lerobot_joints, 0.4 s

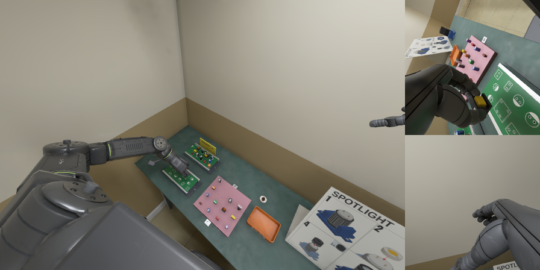R joints 142 62 -113 134 -110 68 -45, 478 -164 582, 46 58 -67, 77 -64 -1, 81, tips 13 -10 103, 18 89 104, 3 90 105, -11 90 102, -24 88 86. L joints 22 65 -55 88 116 -49 -122, 408 302 93, 34 -11 -93, 26 97 -2, 21, tips 13 -21 104, 20 -53 105, 5 -56 106, -9 -36 47, -18 -35 43. Torso joints 906. Base. Camera 122 38 757, 60 34 -72, 49 -87 0
{"right_j1.pos": 142.0, "right_j2.pos": 62.2, "right_j3.pos": -113.2, "right_j4.pos": 134.4, "right_j5.pos": -110.4, "right_j6.pos": 68.2, "right_j7.pos": -45.5, "right_grip.pos": 100, "right_thumb_x.pos": 12.6, "right_thumb_y.pos": -10.4, "right_thumb_z.pos": 103.3, "right_index_x.pos": 17.8, "right_index_y.pos": 89.0, "right_index_z.pos": 104.3, "right_middle_x.pos": 3.3, "right_middle_y.pos": 89.6, "right_middle_z.pos": 105.3, "right_ring_x.pos": -10.5, "right_ring_y.pos": 89.9, "right_ring_z.pos": 102.2, "right_little_x.pos": -23.7, "right_little_y.pos": 87.9, "right_little_z.pos": 85.8, "left_j1.pos": 22.3, "left_j2.pos": 65.1, "left_j3.pos": -55.2, "left_j4.pos": 88.1, "left_j5.pos": 115.9, "left_j6.pos": -48.8, "left_j7.pos": -121.8, "left_grip.pos": 26, "left_thumb_x.pos": 12.9, "left_thumb_y.pos": -20.7, "left_thumb_z.pos": 104.4, "left_index_x.pos": 20.0, "left_index_y.pos": -52.9, "left_index_z.pos": 104.8, "left_middle_x.pos": 5.2, "left_middle_y.pos": -56.0, "left_middle_z.pos": 105.6, "left_ring_x.pos": -8.9, "left_ring_y.pos": -36.3, "left_ring_z.pos": 47.3, "left_little_x.pos": -18.3, "left_little_y.pos": -34.9, "left_little_z.pos": 43.2, "t1.pos": 906.0, "forward.pos": 0.0, "left.pos": 0.0, "turn_left.pos": 0.0}

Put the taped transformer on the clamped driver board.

{"right_j1.pos": 141.9, "right_j2.pos": 62.0, "right_j3.pos": -113.2, "right_j4.pos": 134.3, "right_j5.pos": -110.4, "right_j6.pos": 68.1, "right_j7.pos": -45.4, "right_grip.pos": 100, "right_thumb_x.pos": 12.5, "right_thumb_y.pos": -10.3, "right_thumb_z.pos": 103.3, "right_index_x.pos": 17.8, "right_index_y.pos": 89.0, "right_index_z.pos": 104.3, "right_middle_x.pos": 3.3, "right_middle_y.pos": 89.6, "right_middle_z.pos": 105.3, "right_ring_x.pos": -10.6, "right_ring_y.pos": 89.9, "right_ring_z.pos": 102.2, "right_little_x.pos": -23.7, "right_little_y.pos": 87.8, "right_little_z.pos": 85.8, "left_j1.pos": 22.4, "left_j2.pos": 64.2, "left_j3.pos": -55.2, "left_j4.pos": 86.5, "left_j5.pos": 116.0, "left_j6.pos": -49.1, "left_j7.pos": -122.6, "left_grip.pos": 8, "left_thumb_x.pos": 13.3, "left_thumb_y.pos": -34.4, "left_thumb_z.pos": 100.6, "left_index_x.pos": 18.8, "left_index_y.pos": -48.0, "left_index_z.pos": 103.1, "left_middle_x.pos": 4.8, "left_middle_y.pos": -46.8, "left_middle_z.pos": 102.4, "left_ring_x.pos": -8.6, "left_ring_y.pos": -36.1, "left_ring_z.pos": 47.0, "left_little_x.pos": -17.9, "left_little_y.pos": -34.5, "left_little_z.pos": 43.5, "t1.pos": 906.0, "forward.pos": -0.1, "left.pos": -0.3, "turn_left.pos": 0.0}
